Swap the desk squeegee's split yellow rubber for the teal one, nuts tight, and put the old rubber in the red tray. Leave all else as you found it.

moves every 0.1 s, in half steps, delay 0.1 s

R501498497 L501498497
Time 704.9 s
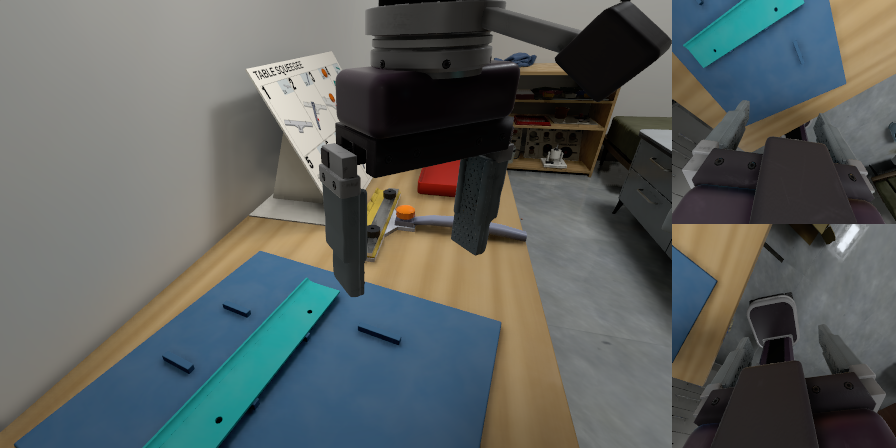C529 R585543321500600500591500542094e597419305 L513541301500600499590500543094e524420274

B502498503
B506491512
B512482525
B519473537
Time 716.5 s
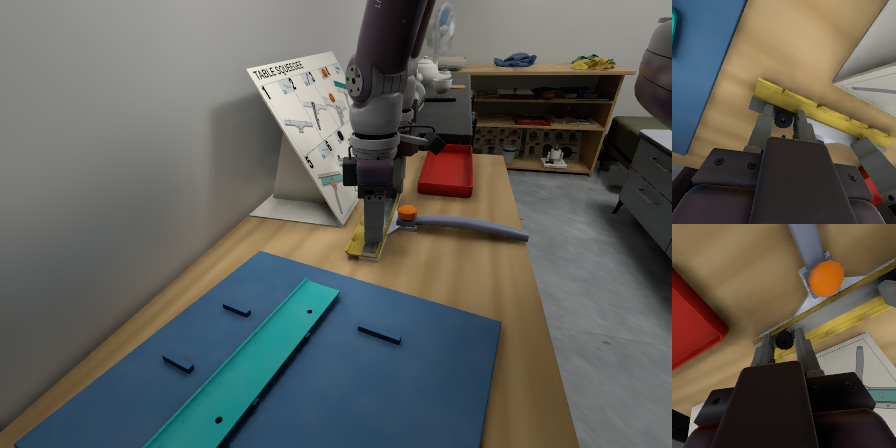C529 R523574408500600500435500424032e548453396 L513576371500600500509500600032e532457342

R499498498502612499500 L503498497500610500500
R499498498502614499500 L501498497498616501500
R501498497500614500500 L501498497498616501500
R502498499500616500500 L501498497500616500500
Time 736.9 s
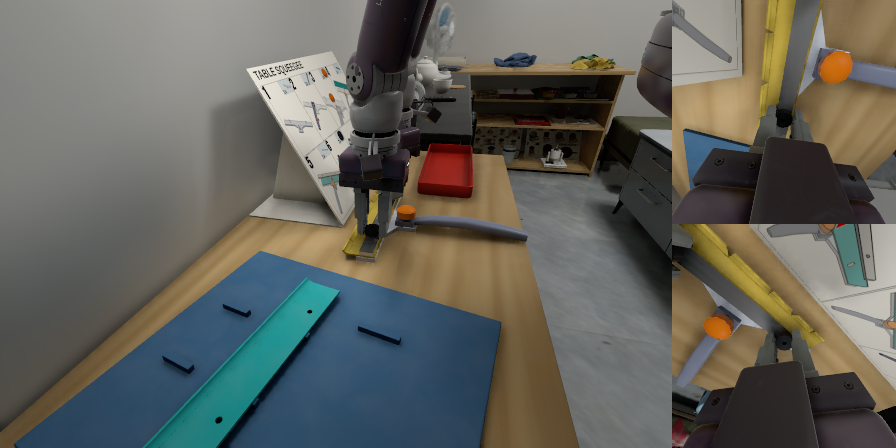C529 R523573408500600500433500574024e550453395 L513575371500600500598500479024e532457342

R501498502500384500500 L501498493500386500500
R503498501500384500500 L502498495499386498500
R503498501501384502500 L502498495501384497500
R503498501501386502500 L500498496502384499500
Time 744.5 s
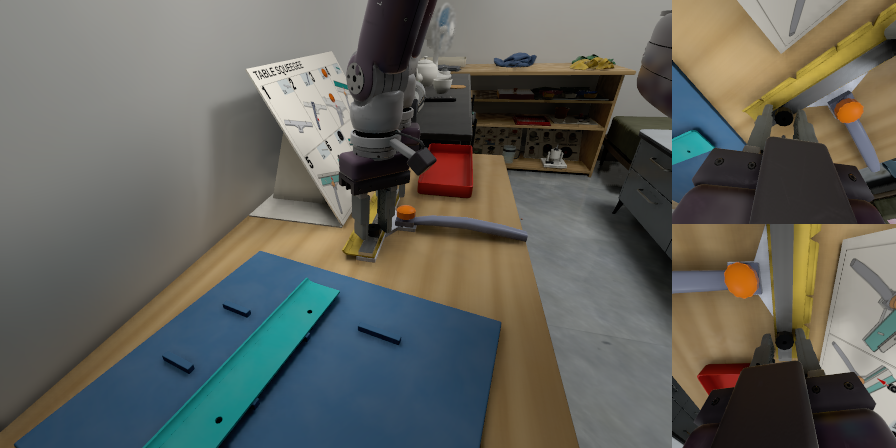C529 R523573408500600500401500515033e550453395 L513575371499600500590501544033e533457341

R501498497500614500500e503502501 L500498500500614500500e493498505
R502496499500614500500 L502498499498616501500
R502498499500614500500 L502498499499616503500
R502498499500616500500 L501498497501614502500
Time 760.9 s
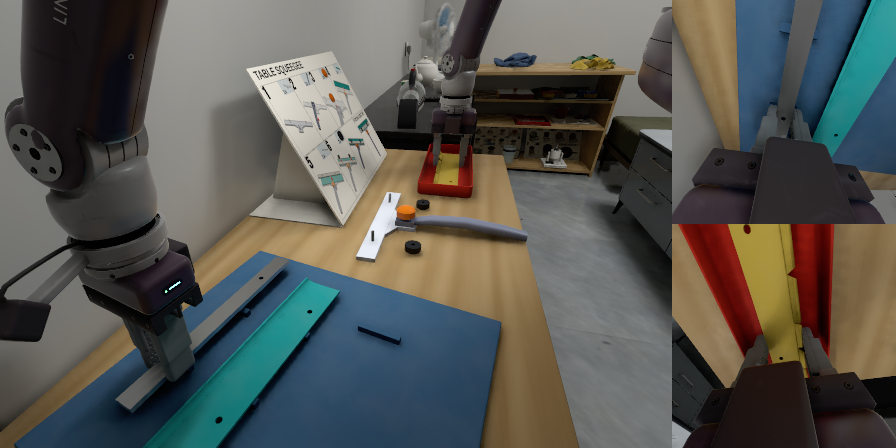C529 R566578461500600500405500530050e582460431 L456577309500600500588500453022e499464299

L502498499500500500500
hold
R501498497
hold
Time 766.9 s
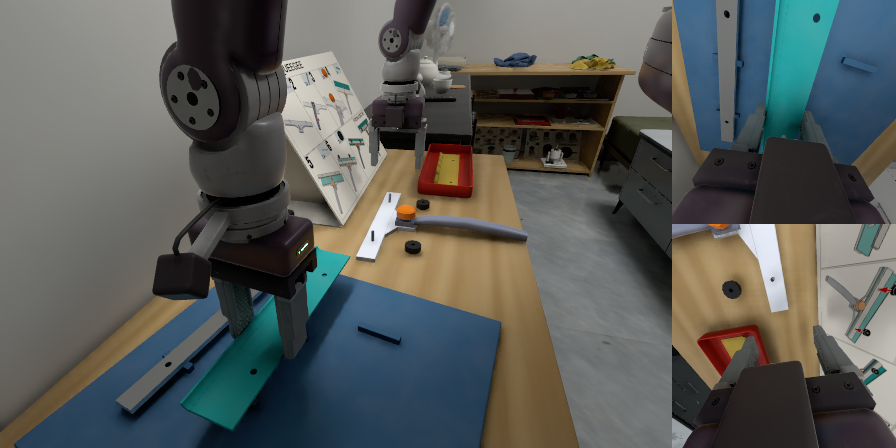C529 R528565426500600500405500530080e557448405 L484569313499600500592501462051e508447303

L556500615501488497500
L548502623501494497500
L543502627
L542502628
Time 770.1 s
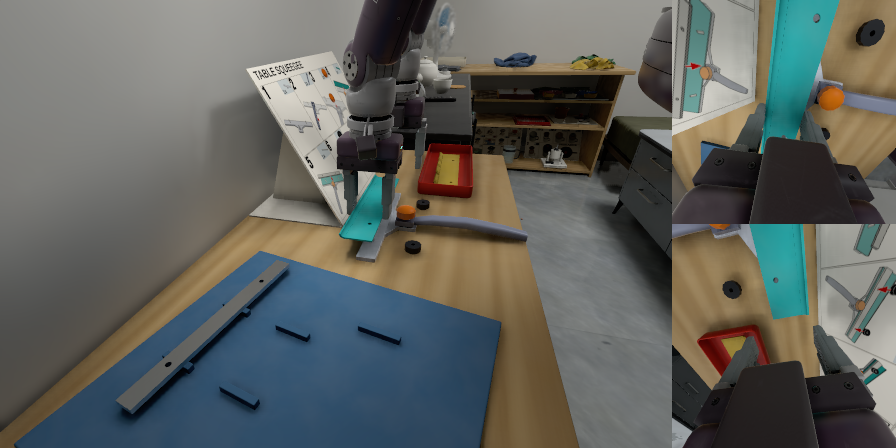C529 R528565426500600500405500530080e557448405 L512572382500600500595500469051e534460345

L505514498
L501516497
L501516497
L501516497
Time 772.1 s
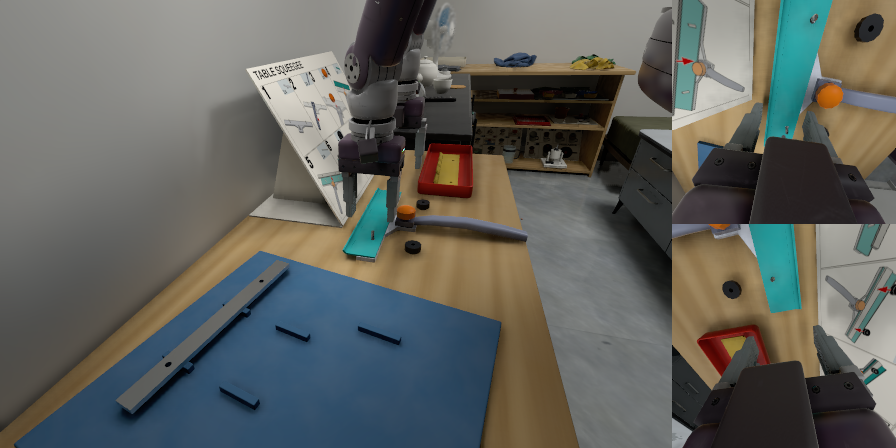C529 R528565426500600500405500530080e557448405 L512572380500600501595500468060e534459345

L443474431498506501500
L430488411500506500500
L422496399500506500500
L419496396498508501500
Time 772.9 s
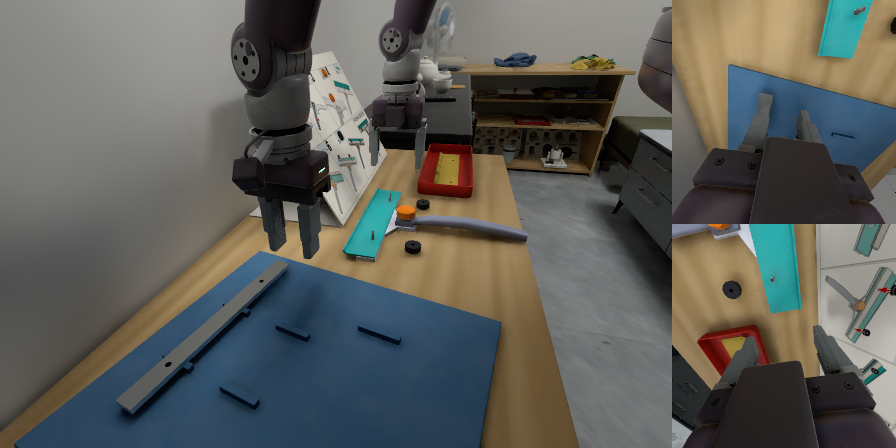C529 R528565426500600500405500530080e557448405 L482567344501600501591500459041e515451323

L420498398499506503500
L424498402498506501500
L437502418498506501500
L454506440
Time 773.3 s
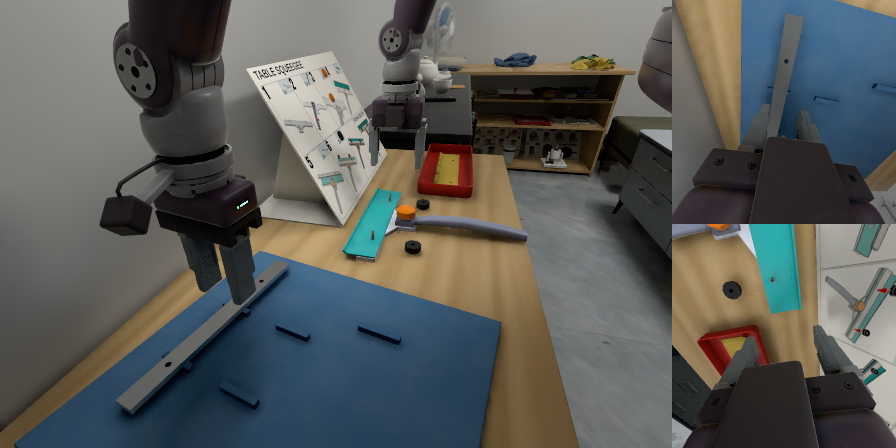C529 R528565426500600500405500530080e557448405 L466567324501600501589500454041e506453309

L474508466499502503500
L489506485
hold
hold
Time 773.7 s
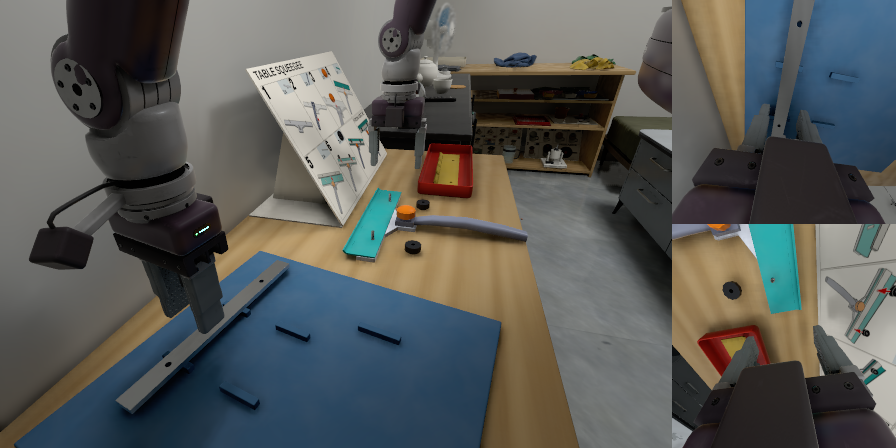C529 R528565426500600500405500530080e557448405 L461569318500600501588500453041e502456304

L500498500
hold
hold
hold
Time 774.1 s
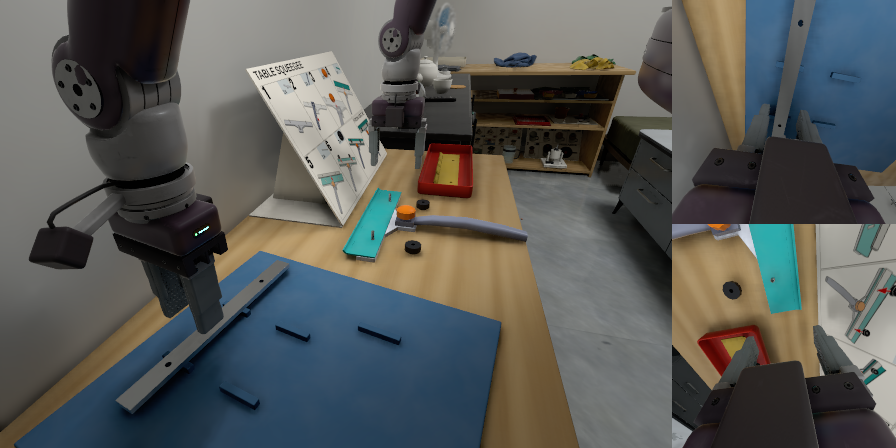C529 R528565426500600500405500530080e557448405 L461569318500600500588500453041e502456304

hold
hold
hold
L503498501
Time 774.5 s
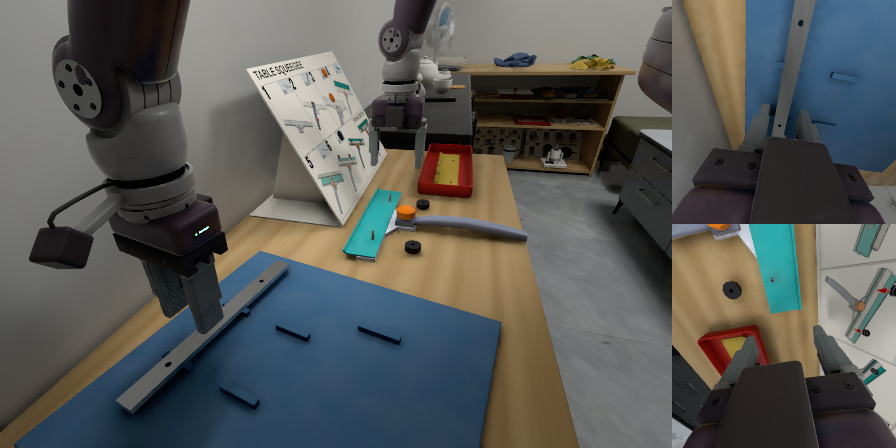C529 R528565426500600500405500530080e557448405 L461569318500600500588500453041e502456304

hold
hold
hold
L502504499
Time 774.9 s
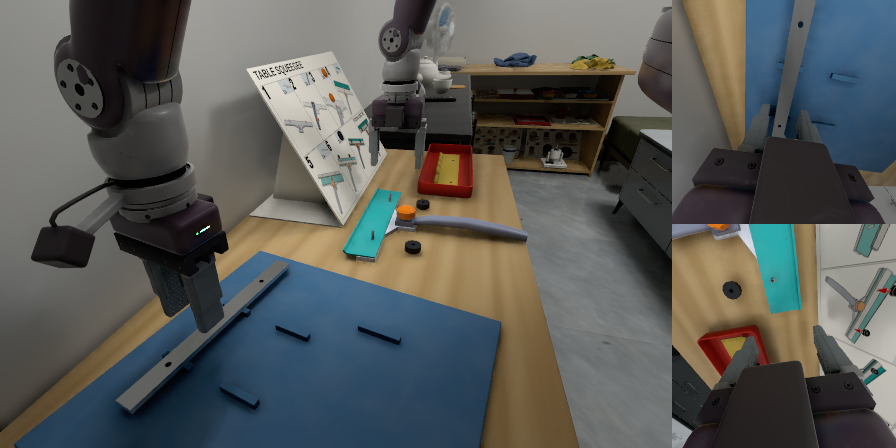C529 R528565426500600500405500530080e557448405 L461569318500600500588500453041e502456304

L502510499
L502520499
L500526500
L502528499
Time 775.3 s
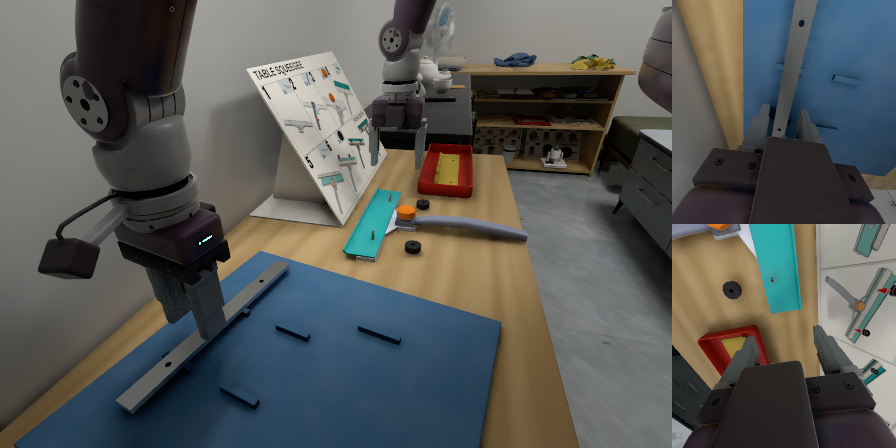C529 R528565426500600500405500530080e557448405 L461572318500600500588500453041e502458304

L502524499500500500500
L502516499
L502510499
hold
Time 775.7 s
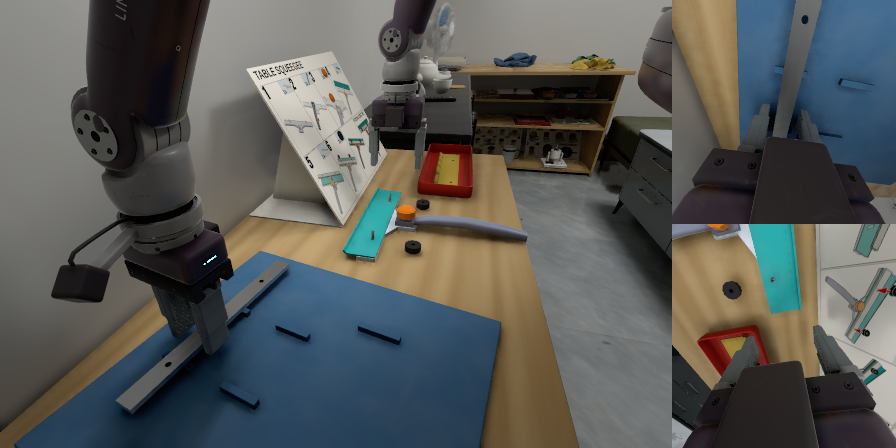C529 R528565426500600500405500530080e557448405 L461577318500600500588500453041e501463305

hold
L502498499500500500474
hold
hold
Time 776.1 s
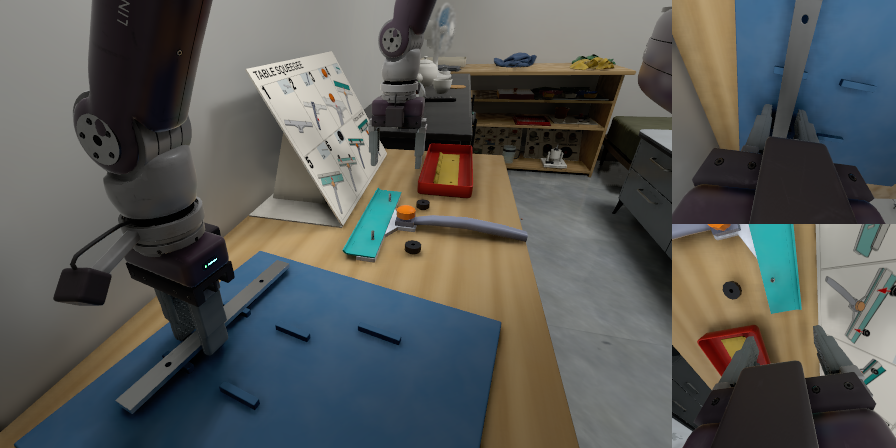C529 R528565426500600500405500530080e557448405 L461577318500600500588500453022e501463305

hold
hold
hold
L502490499500500500490
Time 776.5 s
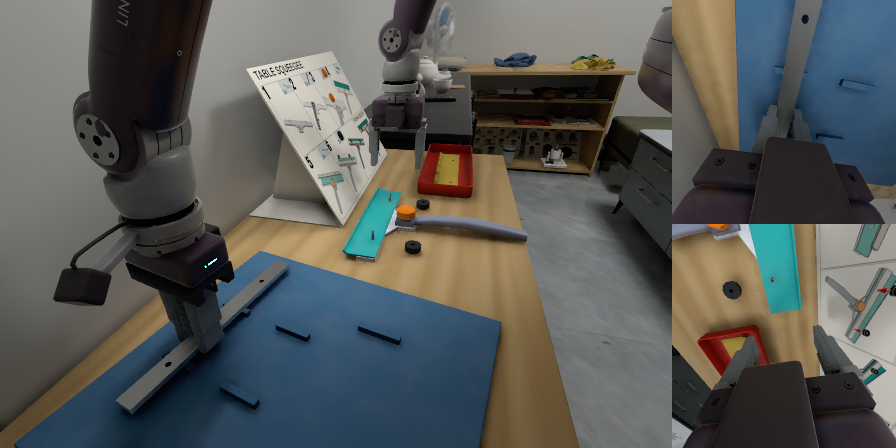C529 R528565426500600500405500530080e557448405 L461577318500600500588500453021e501464305

R499498498 L504482498
L509470500
R501498497500502500500 L519462503500498500500
L540460506500494500500
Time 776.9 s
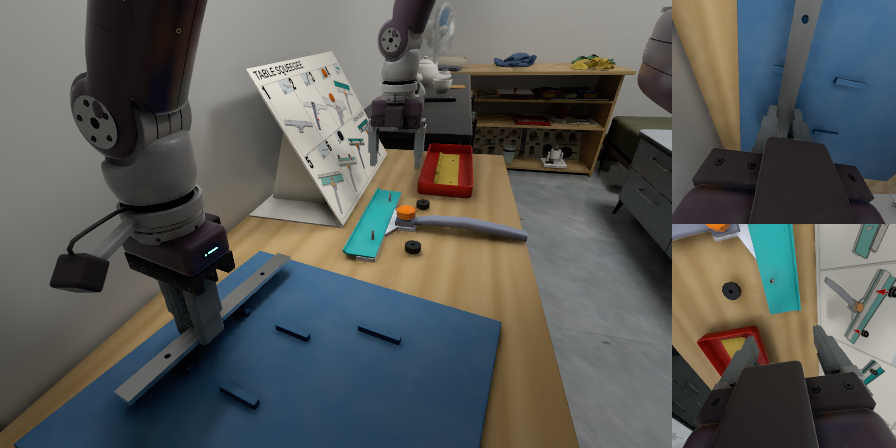C529 R528565426500600500405500531080e557448405 L462573318500600500588500453021e502460305

R502498499 L568470511500490500500
L595482517499486498500
L611492523499482498500
L610498536501484497500
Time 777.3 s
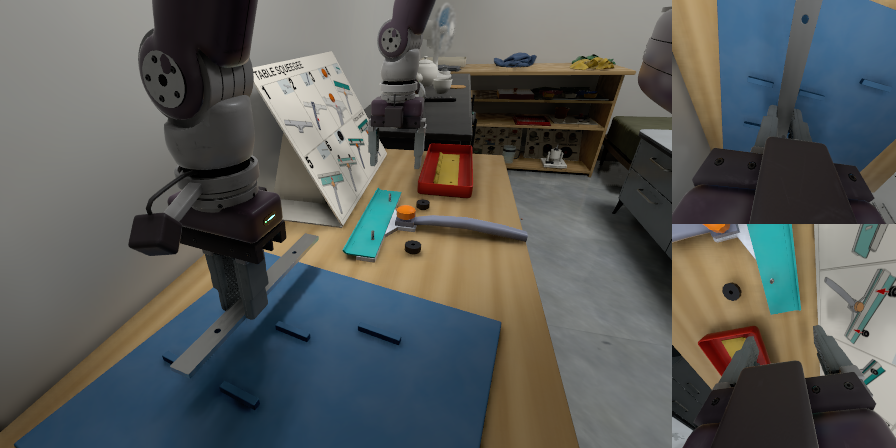C529 R528565426500600500405500531080e557448405 L477568321499600500592501461021e507450307

L598502553501488497500
L577502575501492497500
L558504597
L546504613
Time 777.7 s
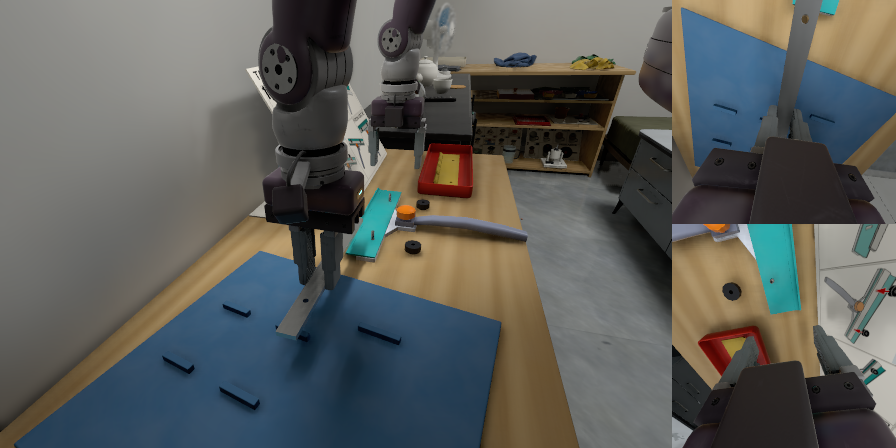C529 R528565426500600500405500531080e557448405 L495568334500600500595500469021e516445317

L542504619
L538502621
L538502621
L537502617
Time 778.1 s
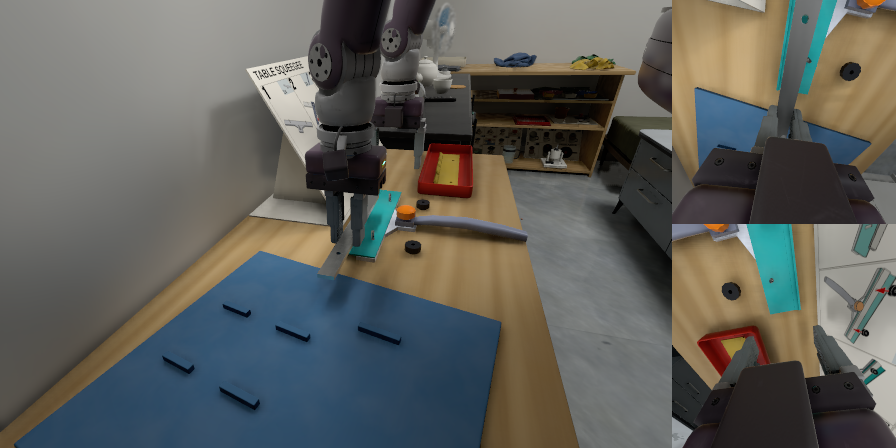C529 R528565426500600500405500531080e557448405 L503569358500600499595500469021e525449332

L534504607
L527504586
L519504564
L512504536
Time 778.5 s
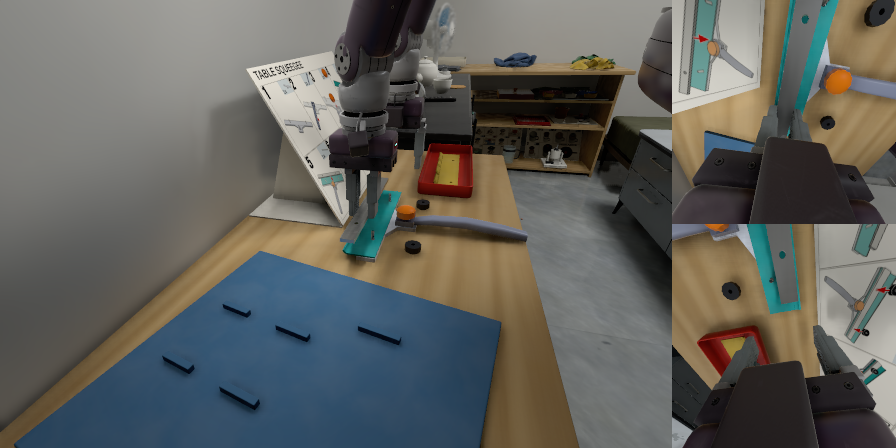C529 R528565426500600500405500531080e557448405 L509570379500600499595500469021e532457342

L507502516
hold
hold
hold
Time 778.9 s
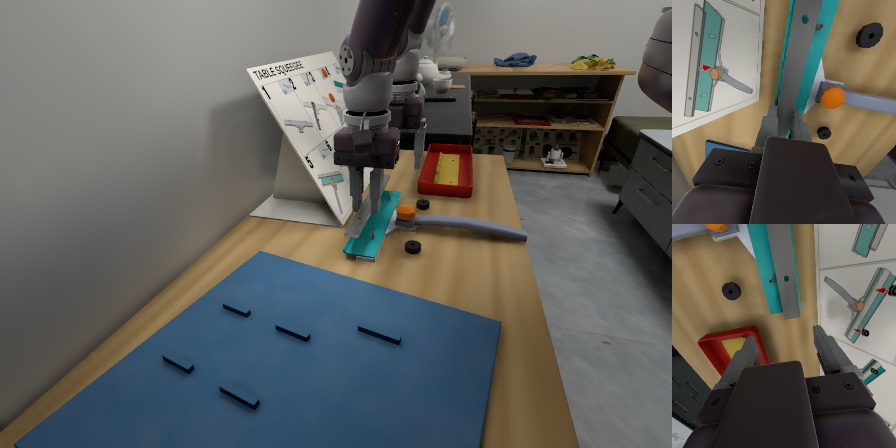C529 R528565426500600500405500531080e557448405 L511571383500600500595500469021e534459345

hold
hold
hold
hold
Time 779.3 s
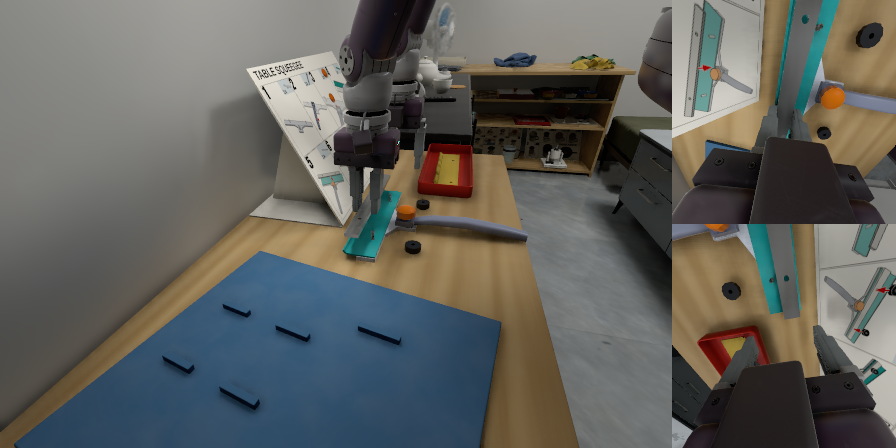C529 R528565426500600500405500531080e557448405 L511571383500600500595500469021e534459345

L498498496
hold
hold
hold
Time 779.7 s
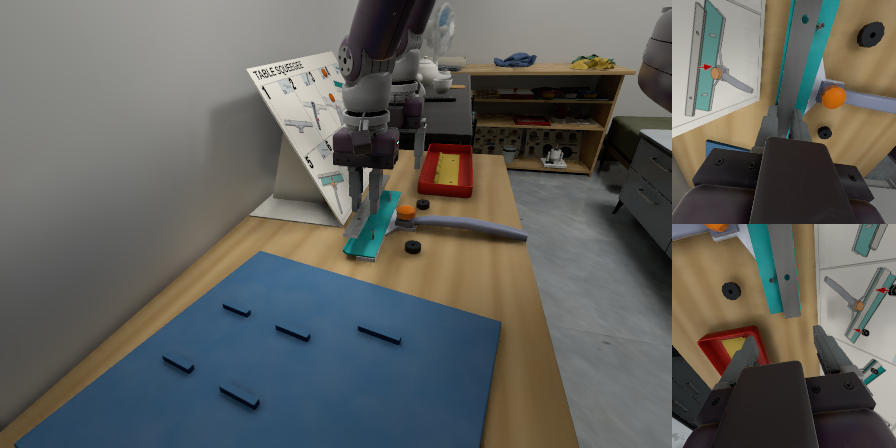C529 R528565426500600500405500531080e557448405 L510571382500600500595500469021e534459344

L505500498
L509500496
L516502493500498500500
L520502491
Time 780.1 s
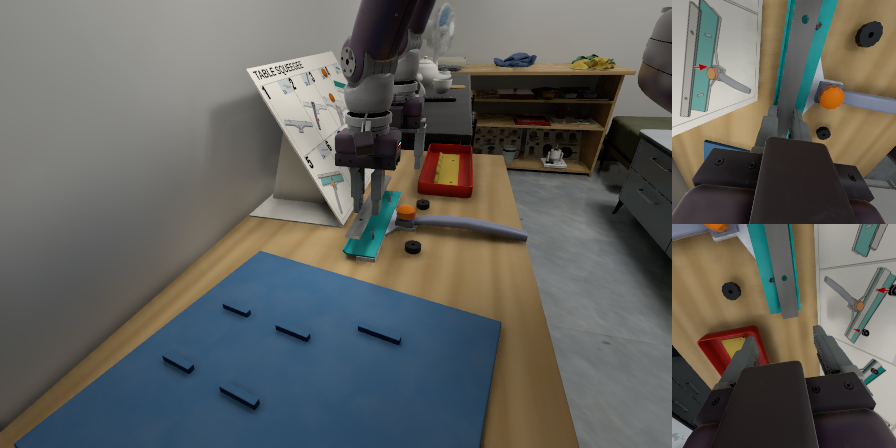C529 R528565426500600500405500531080e557448405 L511571382500600500595500469021e534459345

L521504493
L517506495
L511510495
L505512496
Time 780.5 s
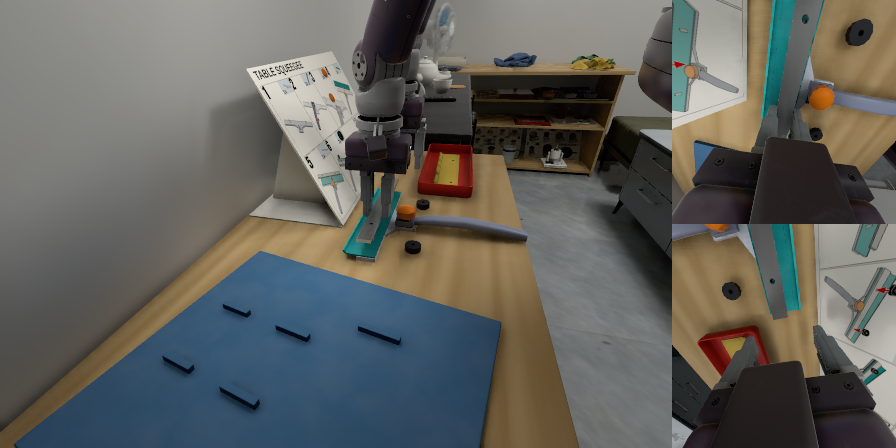C529 R528565426500600500405500531080e557448405 L515573381500600500595500469021e536459345

L501514497
L501514497
L501514497
L501514497
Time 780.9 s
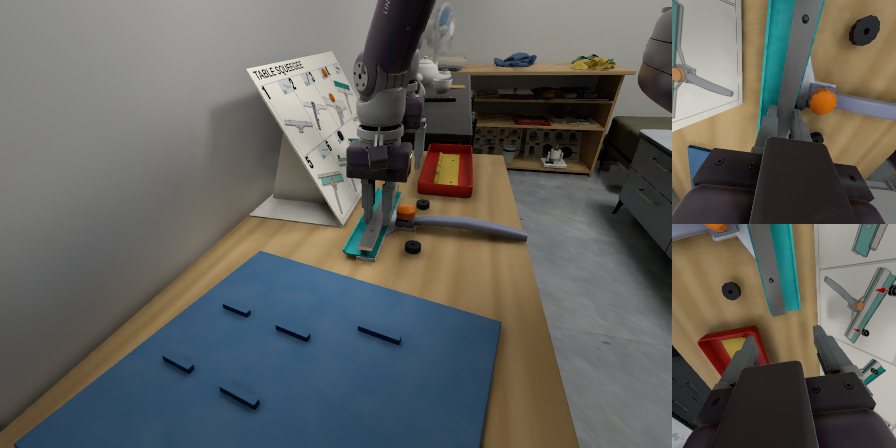C529 R528565426500600500405500531080e557448405 L515576381500600500595500469021e536461346

L501510497
L501506497
hold
hold
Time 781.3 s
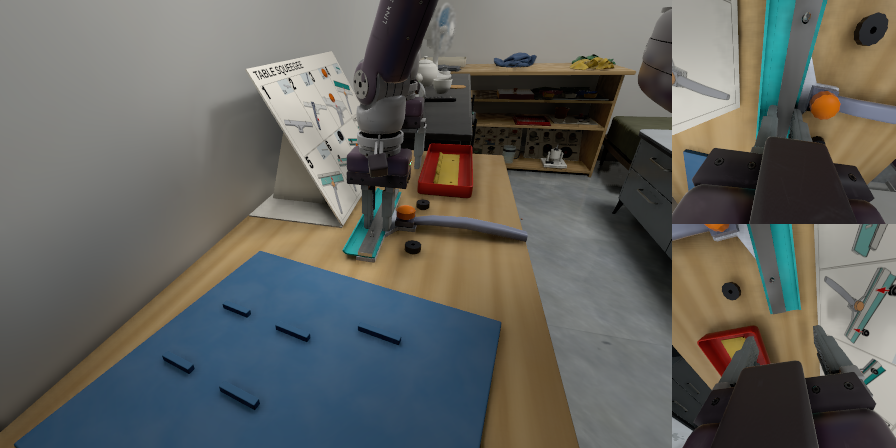C529 R528565426500600500405500531080e557448405 L515578381500600500595500469021e536464346

L501498497500500500514
L501498497500500500513
hold
hold
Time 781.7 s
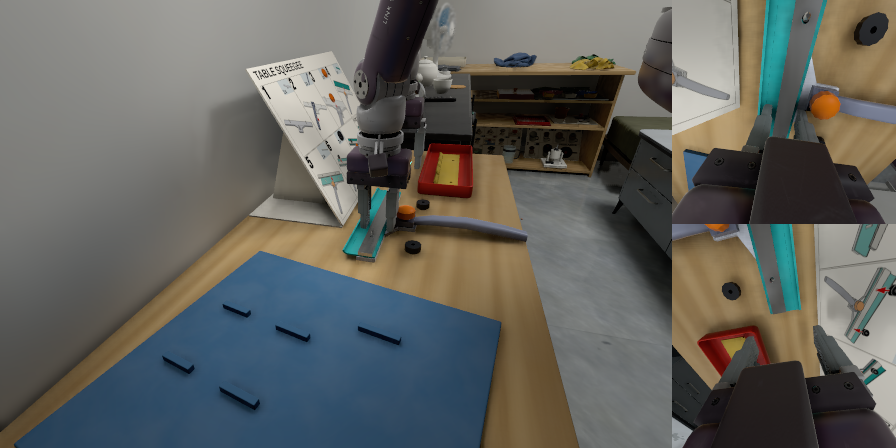C529 R528565426500600500405500531080e557448405 L515578381500600500595500469035e536464346

R502498495500498500460
R506500489500496500460 L501490497
R512500477500492500473 L501480497500498500500
R523502457500486500500 L504468494500492500500
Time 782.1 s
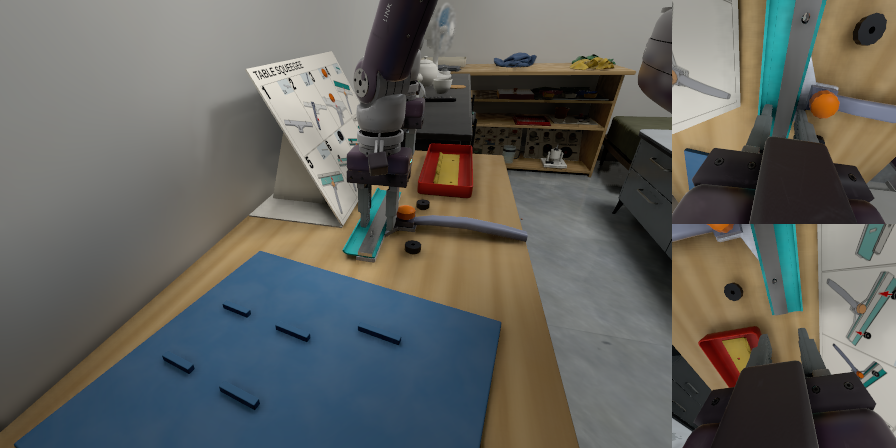C529 R528565425500600500405500530040e557448405 L515578381500600500595500469034e536463346

R530506439500478500500 L510460487500484500500
R536508427500474500500 L521462473502462499500
R537510427500474500500 L531472458502438499504
R532512438500478500500 L541486445500416500500
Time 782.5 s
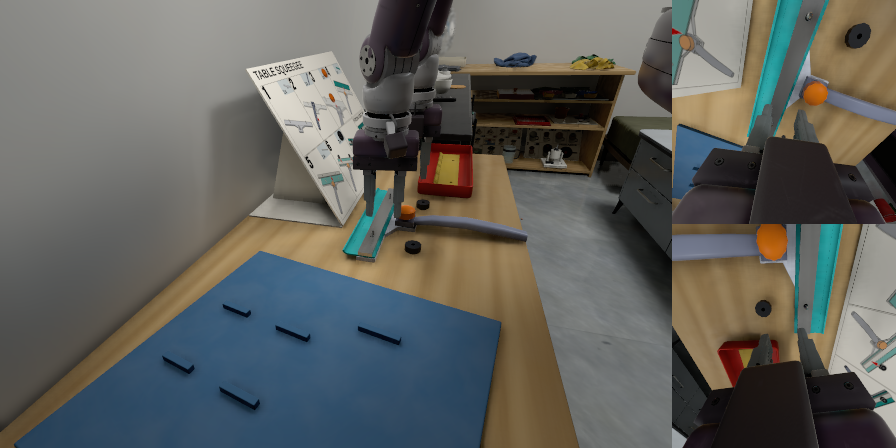C529 R533567414500600500401500516038e557445400 L517571379500600500599500483034e537455344

R523512457500484500500 L546498440499408498500
R514512476500490500500 L541508449499420498500
R504508489 L529512461499442498500
L516512477499468498500
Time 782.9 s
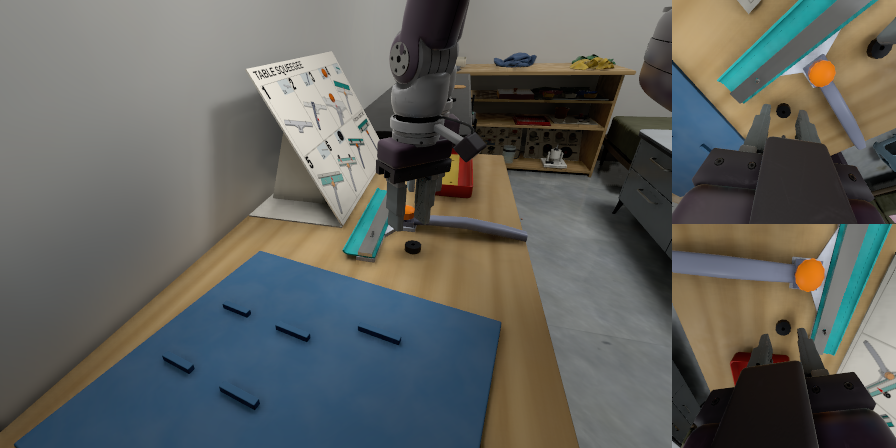C529 R538570404500600501400500503038e556446395 L527570367500600500588500547038e540449341

L507508490
L503504497500498500500
hold
hold
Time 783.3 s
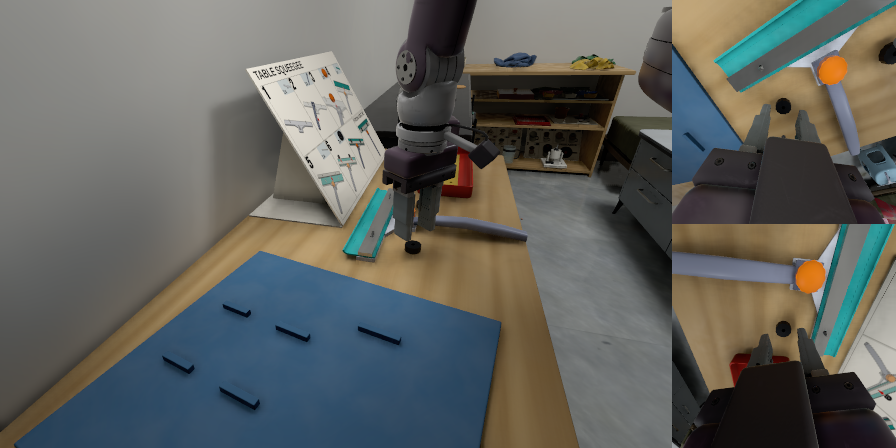C529 R538570404500600500400500503038e556446395 L528572365500600500584500555038e541449341

hold
hold
R501504497 L499504498
R501512497 L499510498
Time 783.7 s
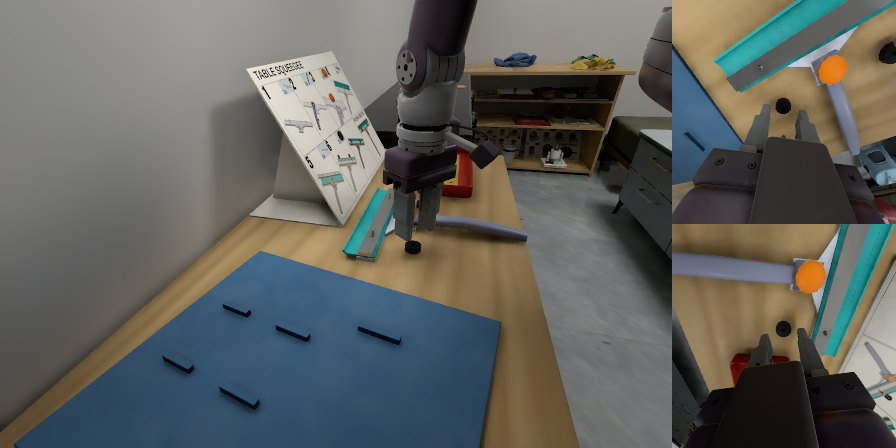C529 R538570404500600500400500504038e556446395 L528572365500600500584500555038e541449341

R503520497 L501518497
R503524497 L501526497
R503526497 L501528497500500500500
R501524497500500500500 L501524497
